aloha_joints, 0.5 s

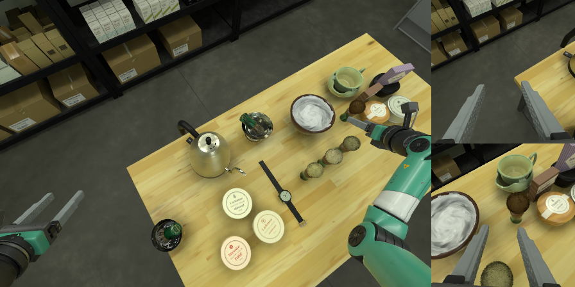R joints 60 18 93 -157 75 -21, 331 -580 122, 62 -30 -73, -56 -82 -13, 46. L joints 23 22 118 -150 102 -28, 456 263 239, 66 -26 -71, -37 -93 0, 58. Torso joints 365. Base. Head -26 69. Camera 250 -24 736, 33 -16 -93, -44 -90 0
[0.400, 0.384, 2.058, -2.614, 1.786, -0.482, 0.72, 1.041, 0.317, 1.630, -2.736, 1.304, -0.370, 0.57, 0.365, 0.000, 0.000, 0.000, -0.452, 1.200]

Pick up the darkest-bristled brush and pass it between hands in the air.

[0.399, 0.384, 2.058, -2.615, 1.786, -0.482, 0.72, 1.045, 0.362, 1.467, -2.800, 1.141, -0.481, 0.57, 0.365, 0.000, 0.000, 0.000, -0.450, 1.200]
